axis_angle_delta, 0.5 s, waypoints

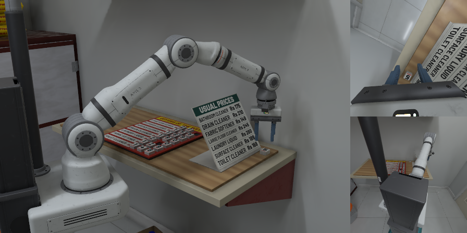R 736 -41 976, 0 -1 -100, -80 60 -1, 47. Base. Camera -152 -1084 1501, 42 85 -31, 90 -44 -1

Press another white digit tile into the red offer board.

position: 5.4 5.2 -3.0; rotation: 0.00 0.01 1.00 46.3
base: -0.1 0.0 0.0
